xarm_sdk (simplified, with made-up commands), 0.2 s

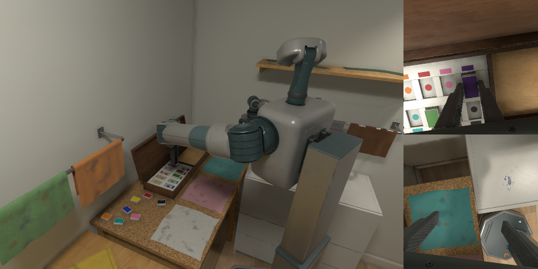R 484 -359 215, 0 0 -100, -99 -14 0, 128. L 735 55 78, 0 0 -100, 43 -90 0, 29. Base. Camera -319 782 910, 66 -60 -44, -65 -75 4
right.set_servo_cartesian([483.7, -359.0, 214.8, -179.8, 0.1, -82.1])
right.set_gripper_position(850)
left.set_servo_cartesian([735.3, 54.8, 77.9, -179.9, 0.2, 25.8])
left.set_gripper_position(196)
base.move(0.0, 0.0, 0.0)

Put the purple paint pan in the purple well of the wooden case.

right.set_servo_cartesian([483.7, -359.0, 214.8, -179.8, 0.0, -82.1])
left.set_servo_cartesian([735.5, 55.4, 76.0, -179.8, 0.3, 25.8])
left.set_gripper_position(176)
base.move(0.0, 0.1, 0.0)
